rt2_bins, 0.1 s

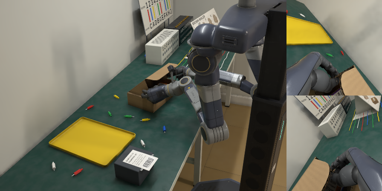R 482 -158 110, 85 38 -37, 36 -92 -14, 0, tips 15 41 124, 21 55 126, 2 54 125, -10 43 56, -22 42 50. L 473 71 113, 87 -32 -36, -29 -95 14, 0, tips 13 -40 124, 20 -54 126, 6 -54 125, -10 -43 56, -22 -42 51. Base. Camera -379 1111 858, 56 -67 -50, -79 -62 -5

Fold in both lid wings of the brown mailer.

0 128 127 128 128 128 129 255 128 128 128 128 128 128 129 127 127 128 128 128 128 128 128 128 129 128 128 128 128 255 128 128 128 128 128 128 128 128 128 128 128 128 128 128 128 128 128 128
